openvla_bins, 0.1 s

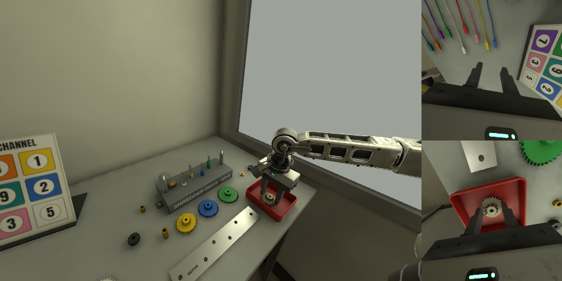R 201 186 476, 0 89 46, -61 -37 70, 42. L -479 179 157, -1 89 46, -24 -45 86, 40. Base. Camera 414, 0 -88 -47

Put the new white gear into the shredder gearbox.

128 123 125 128 128 128 97 128 128 128 128 128 128 94 128 128 128
